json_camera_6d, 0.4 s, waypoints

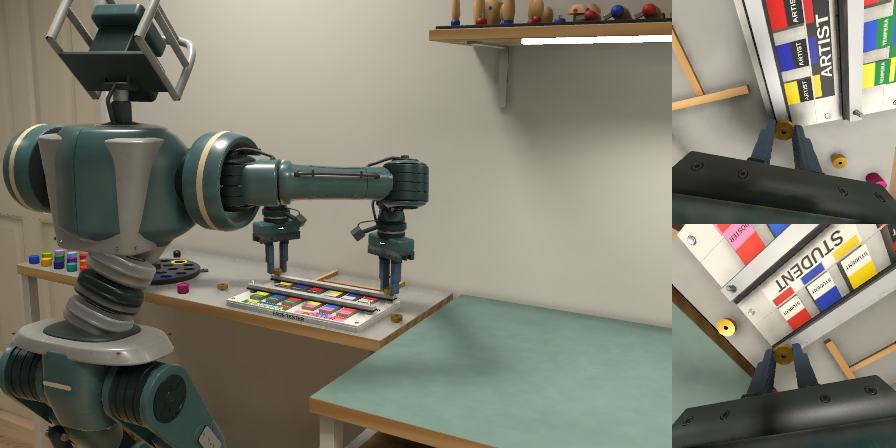R 124 145 1649, -1 98 19, -59 -16 79, 24. L -149 111 1806, 0 98 19, -83 11 -54, 24. Base. Camera 514, 1 -98 -19
{"right": {"position": [0.124, 0.145, 1.649], "rotation": [-0.807, 0.107, -0.580, -0.590, -0.162, 0.791], "gripper": 0.024}, "left": {"position": [-0.149, 0.111, 1.806], "rotation": [0.554, 0.162, -0.817, -0.833, 0.105, -0.544], "gripper": 0.024}, "base": [0.000, 0.000, 0.000]}

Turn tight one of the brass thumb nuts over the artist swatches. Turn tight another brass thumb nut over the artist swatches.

{"right": {"position": [0.123, 0.145, 1.649], "rotation": [-0.942, -0.073, 0.328, 0.336, -0.182, 0.924], "gripper": 0.000}, "left": {"position": [-0.150, 0.111, 1.805], "rotation": [-0.389, 0.175, -0.905, -0.921, -0.078, 0.381], "gripper": 0.000}, "base": [0.000, 0.000, 0.000]}
